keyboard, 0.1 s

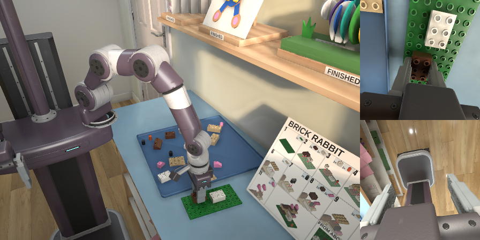R -463 482 486, 0 100 0, -90 0 -43, 94. L 31 710 655, 0 100 0, 32 1 -95, 30. Base. Camera 742, -2 52 85, 100 5 0

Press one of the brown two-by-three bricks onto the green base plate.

L> x30
